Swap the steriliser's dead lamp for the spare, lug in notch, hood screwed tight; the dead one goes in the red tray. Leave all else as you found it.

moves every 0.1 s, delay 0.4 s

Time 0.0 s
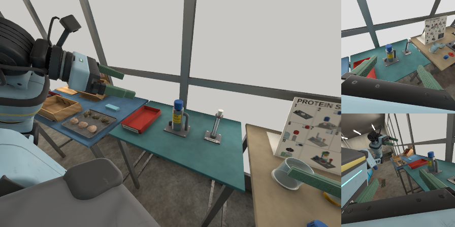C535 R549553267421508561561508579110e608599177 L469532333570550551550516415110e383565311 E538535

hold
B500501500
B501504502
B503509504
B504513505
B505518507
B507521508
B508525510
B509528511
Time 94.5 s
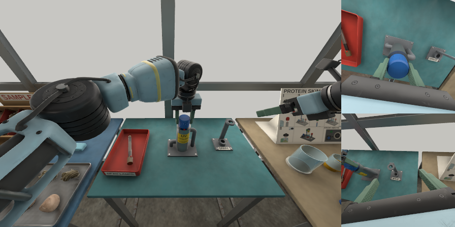C536 R590557331479572566595499531110e643553240 L519582344501600499595499470049e457532297 E502536

L499500501502554502500
L499500501502554502500
L499500501503554502500
L499501501503553502500
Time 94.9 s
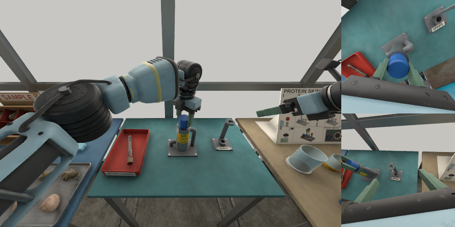C536 R590557331479572566595500531110e643553240 L519582343501600498553498416049e457533297 E502536

L500501501503554501500
L500501501503554501500
L500501502503555501500
L501500501501557500500
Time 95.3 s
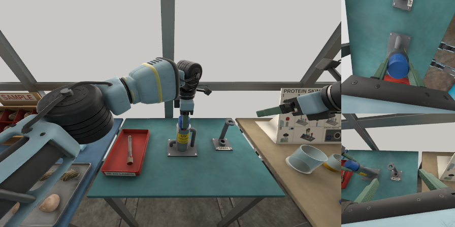C536 R590557331479572566595500531110e643553240 L519582343500600498467498406049e457534297 E502536

L504500497501557500500
L505500494501560501500
L504501491501559501500
L502501492500558500500
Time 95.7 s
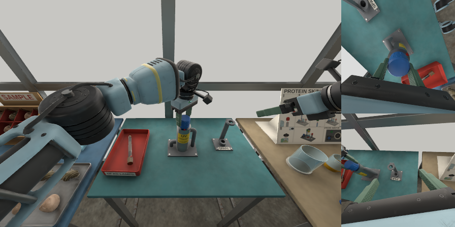C536 R590557331479572566595499531110e643553240 L518582345500600499416499446050e458535296 E502536

L500501495498558501500
L500501500499554502510
L500501501500535502500
L499501498500516501500
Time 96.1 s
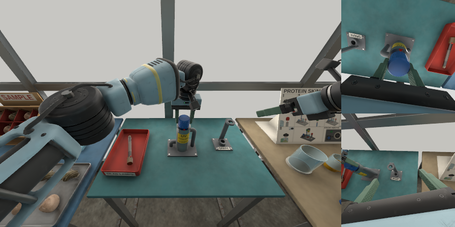C536 R590557331479572566595500531110e643553241 L519582344501600501403500525050e456535298 E502536

hold
hold
hold
hold
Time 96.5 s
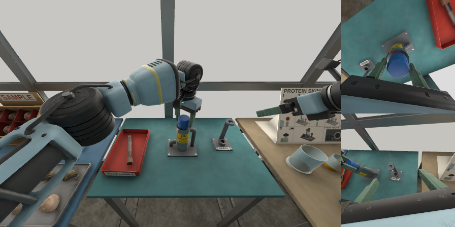C536 R590557331479572566595500531110e643553240 L519583344500600500427500569060e457536297 E502536

hold
L500500500500477500500
L500500500500454499500
L500500500500446499500
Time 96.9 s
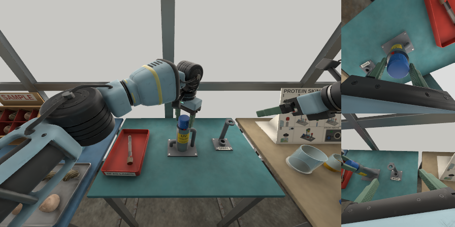C536 R590557331479572566595500531110e643553240 L519583344500600500428500570060e457536297 E502536

L500500501500446499500
L500500500500446499500e501495500
L500500500500447499500
L499500500500446499500
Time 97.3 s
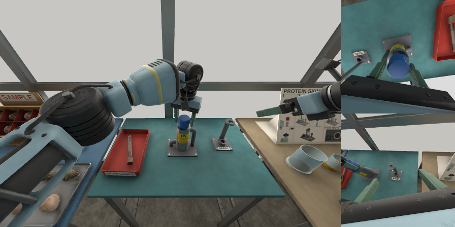C536 R590557331479572566595500531110e643553240 L519583344500600500401500513060e457536297 E502536

L500499500500446499500
L500500500500445499500
L500500500500446499500
L500500500500446499500
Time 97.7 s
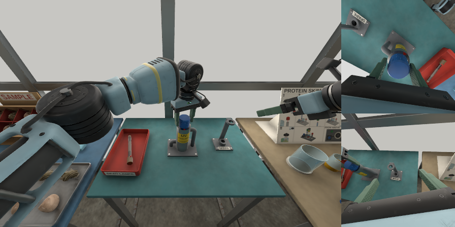C536 R590556331479572566595500531110e643553240 L519582344500600500423500436060e457534297 E502536

L500500500500447499500
L500500500500446499500
L500500500500446499500
L500500500500446499500
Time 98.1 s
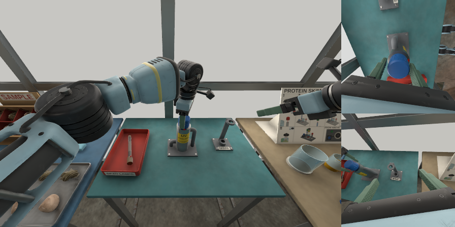C536 R590556331479572566595500531110e643553240 L519582344500600500494500400060e457533297 E502536

L500500500500446499500
L500500500500446499500
L500500500500446499500e500493499
L500499500500446499500
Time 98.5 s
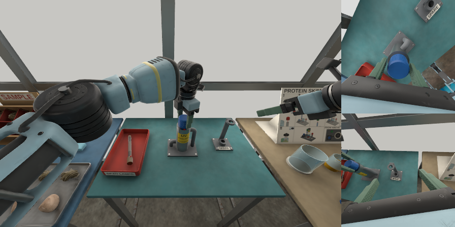C536 R590556331479572566595500531110e643553240 L519582344500600500560500420060e457533297 E502536

L500499500500446499500
L500501500500446499500
L500500500500446499500
L500500500500446499500
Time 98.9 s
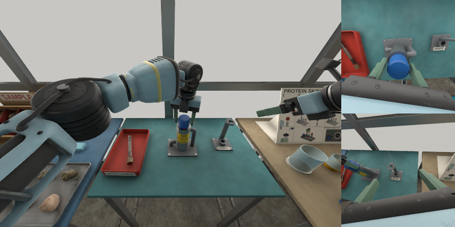C536 R590557331479572566595499531110e643553240 L519583344500600500599500490060e457531296 E502536

L500500500500450499500
L500499500500468499500
L500500500
hold
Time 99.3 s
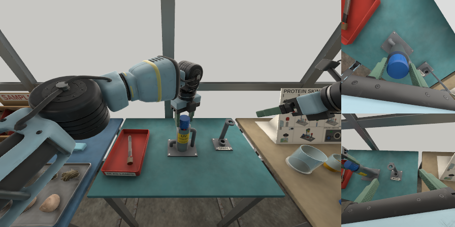C536 R590557331479572566595500531110e643553240 L519583344500600500576500565060e457530296 E502536

L500500500500500500460
L500500500500500500460
L500500500500500500460
L501500501500500500490
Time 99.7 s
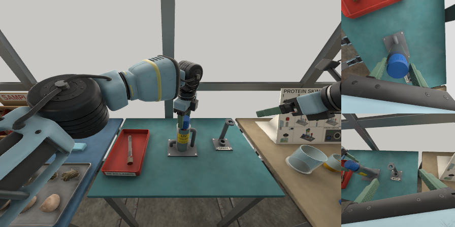C536 R590557331479572566595500531110e643553240 L519583344500600501555499584060e457530296 E502536

L501500501500504500490
L501500501500523500490
L501500501500544501500
L503501499501555500500
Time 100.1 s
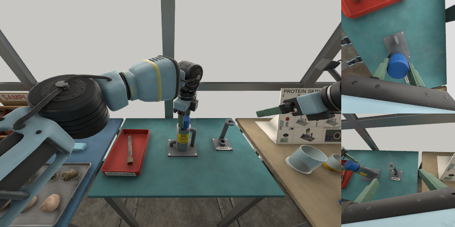C536 R590557331479572566595499531110e643553240 L519583344500600500554500584050e457530296 E502536

L505501496502560500500
L506501492501562501500
L505501486500562501490
L503501483499562501490
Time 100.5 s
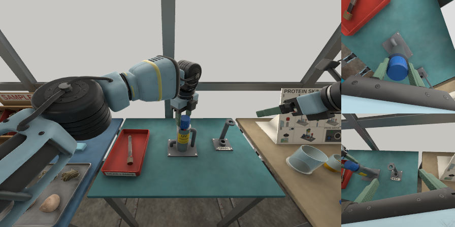C536 R590557331479572566595500531110e643553240 L518583345500600499587500549049e458531296 E502536

L499502481498563503490
L495502479498563504490
L496496494501498499463 B500500500
L492495493500483499500
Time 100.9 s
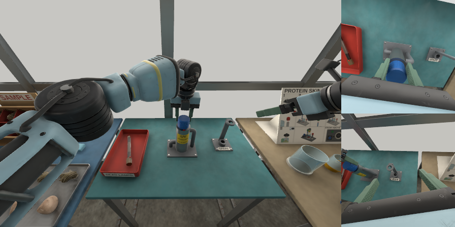C536 R590558331478573565595500531110e642553238 L519582347502600502596499471042e458532294 E502536

hold
L494496490
hold
hold
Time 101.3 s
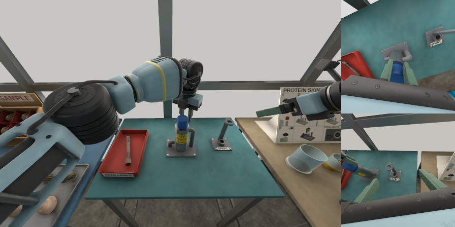C536 R590557331479572566595500531110e642553239 L522582349504600504586499449027e461533295 E502536

L494496491
L495496492
L495496493
L496497494
hold
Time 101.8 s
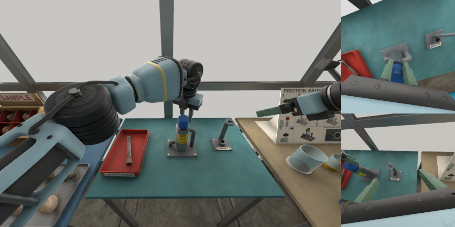C536 R590557331479572566595500531110e642553239 L522582349504600504585499447027e461533294 E502536

L497497495
L497497496
L498497497
L498498497
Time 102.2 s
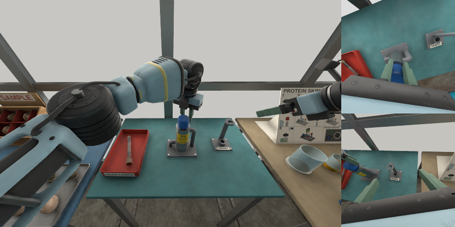C536 R590557331479572566595500531110e642553240 L522583349504600504584499446026e463533295 E502536

L498498497
hold
hold
L499498493500501501540
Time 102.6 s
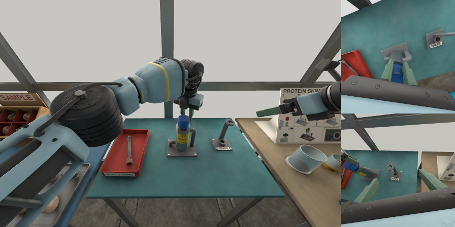C536 R590557331479572566595500531110e643553240 L522583350503600503584499446023e465534294 E502536

L499498493499501501540
L499498493499500500540
L498498494499500500540
L500498495500501500537
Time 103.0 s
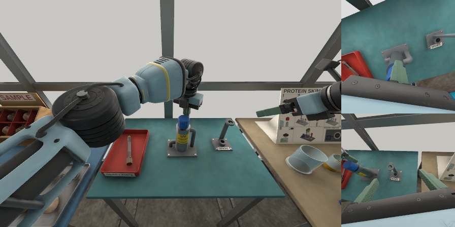C536 R590557331479572566595500531110e643553240 L522583351503600504584499446000e465534294 E502536

hold
hold
hold
L499500498
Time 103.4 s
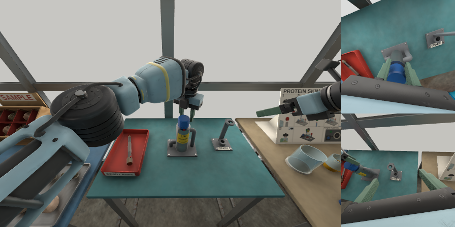C536 R590557331479572566595499531110e643553240 L522582350503600503584499446052e464534295 E502536

L496501493499500501500
L492501488498500502500
L490500485497500502500
L491500486497500502500
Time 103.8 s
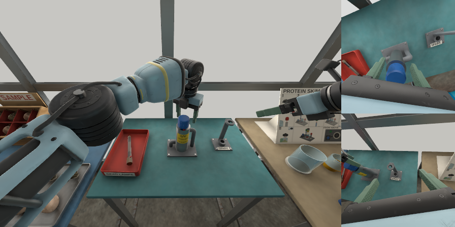C536 R590557331479572566595500531110e643553240 L522582349503600503584499445068e463533295 E502536

L495500491
hold
hold
L500500500500500500490
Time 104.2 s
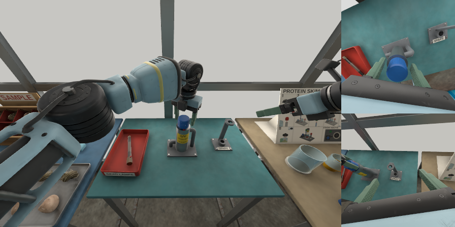C536 R590557331479572566595500531110e643553240 L518582344500600500584500445068e456532297 E502536

L500501499
L500502499
hold
L500501500
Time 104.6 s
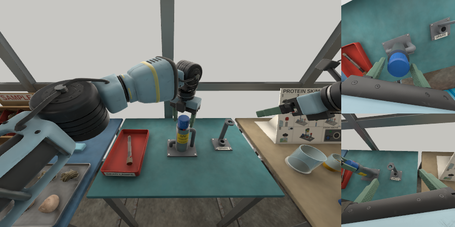C536 R590557331479572566595500531110e643553240 L518582343500600500584500445067e455532297 E502536

L500500500500500500460
L500500500500500500460
L501500500500500500490
L501500500500500500490
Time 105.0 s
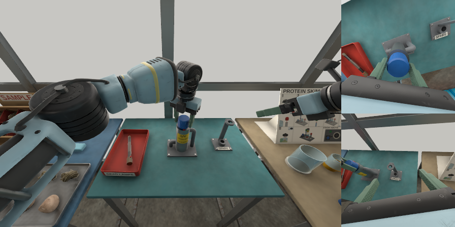C536 R590557331479572566595500531110e643553240 L518583343500600500584500445058e455532297 E502536

L501500500500501500490
L501500500500510500500
L501500500500521500500
L501500499500526500500
L501500499500525501500
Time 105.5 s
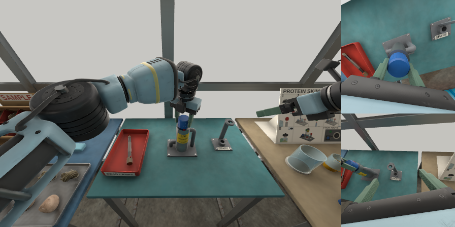C536 R590557331479572566595499531110e643553240 L518583343499600500584500445049e455532297 E502536

L501500499500517502500
hold
L501500498501505501500
hold
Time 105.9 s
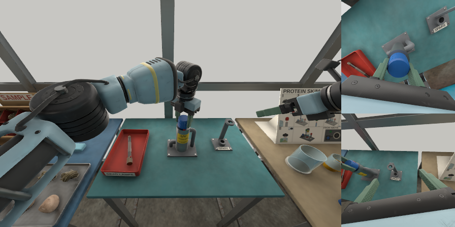C536 R590557331479572566595499531110e643553240 L518583343501600500567499426050e455533297 E502536

hold
hold
L501500498500503501511
hold
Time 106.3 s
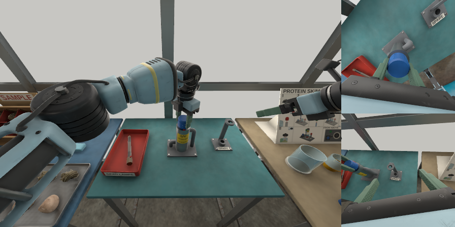C536 R590557331479572566595500531110e643553240 L518583343500600500560499420050e455533297 E502536

L500500499501503501500
hold
L499495501500501500540
L500486501500500500540
L500475500500500500536
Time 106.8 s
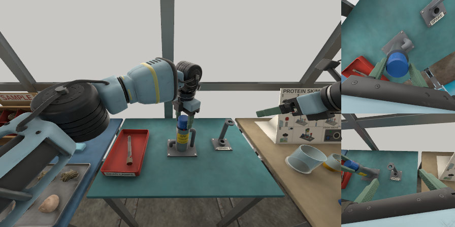C536 R590557331479572566595500531110e643553240 L518583342500600500558500418060e455533297 E502536

L500466499501499500500
L496465498504496497500
L490469495509492493500
L483475493513489490500
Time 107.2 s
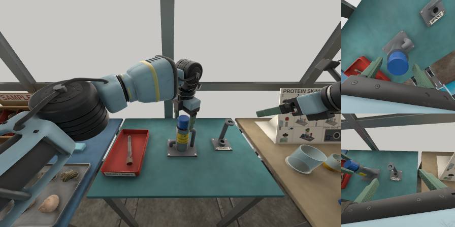C536 R590557331479572566595500531110e643553240 L518579343500600500557500418096e456530296 E502536

L481482491515487488500
L481487490515486486500
L481488489515486484500
L480487488515486483500
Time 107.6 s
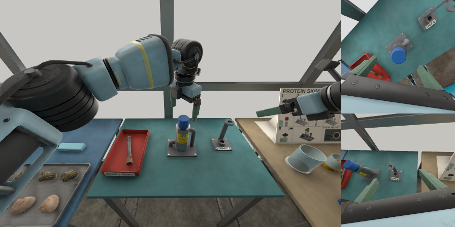C536 R590557331479572566595500531110e643553240 L515565341506599510564504424110e442522296 E502536

L482488489512489485500e458496487
L487491492508492489500
L494496496504496494500
L499499499501499498500
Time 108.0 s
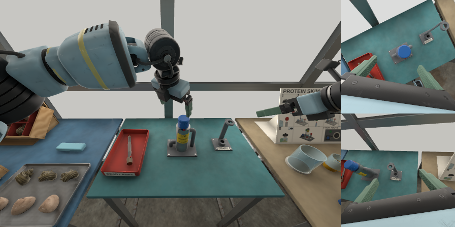C536 R590557331479572566595500531110e643553240 L506558337522591536580504441110e417519293 E502536

hold
L500501500
L500501500500500500500
hold
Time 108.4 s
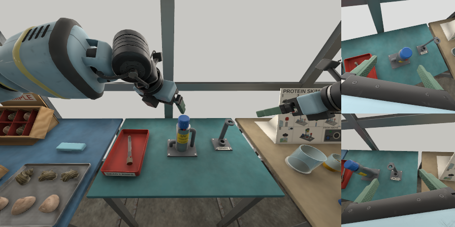C536 R590557331479572566595500531110e643553240 L501555335530582549586498450110e409519290 E502536

L500500500
hold
hold
hold
hold
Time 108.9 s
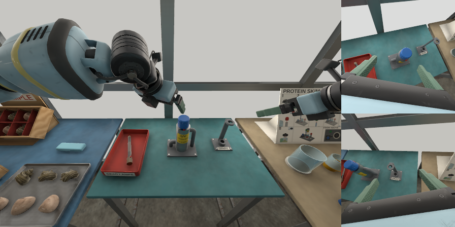C536 R590557331479572566595499531110e643553240 L501555335530582549586498450110e409519290 E502536

hold
hold
hold
hold
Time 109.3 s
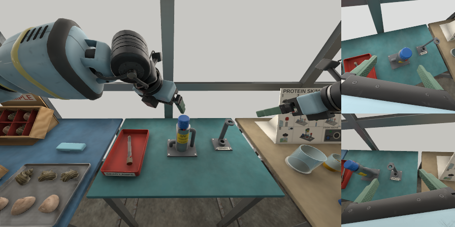C536 R590557331479572566595500531110e643553240 L501555335530582548586498450110e409519290 E502536

hold
hold
hold
hold
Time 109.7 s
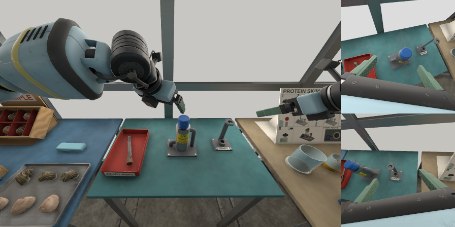C536 R590557331479572566595500531110e643553240 L501555335530582548586498450110e409519290 E502536

done
